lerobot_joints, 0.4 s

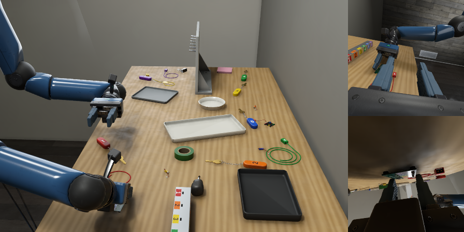R joints 12 21 58 55 -87 79, 565 -131 21, 11 81 -57, -99 14 0, 39. L joints 7 9 75 89 -97 84, 479 40 142, 0 -100 0, -100 0 0, 46. Torso joints 705. Base. Camera 765 -939 617, -6 91 -42, 100 6 -1
{"right_j1.pos": 11.9, "right_j2.pos": 21.1, "right_j3.pos": 58.0, "right_j4.pos": 55.1, "right_j5.pos": -87.1, "right_j6.pos": 79.0, "right_grip.pos": 41, "left_j1.pos": 6.8, "left_j2.pos": 8.5, "left_j3.pos": 75.0, "left_j4.pos": 89.1, "left_j5.pos": -96.8, "left_j6.pos": 83.6, "left_grip.pos": 49, "t1.pos": 705.1, "forward.pos": 0.0, "left.pos": 0.0, "turn_left.pos": 0.0}

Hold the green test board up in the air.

{"right_j1.pos": 12.0, "right_j2.pos": 20.8, "right_j3.pos": 59.3, "right_j4.pos": 55.1, "right_j5.pos": -87.7, "right_j6.pos": 79.7, "right_grip.pos": 21, "left_j1.pos": 6.8, "left_j2.pos": 8.5, "left_j3.pos": 75.0, "left_j4.pos": 89.1, "left_j5.pos": -96.8, "left_j6.pos": 83.6, "left_grip.pos": 49, "t1.pos": 705.2, "forward.pos": 0.1, "left.pos": -0.1, "turn_left.pos": 0.0}
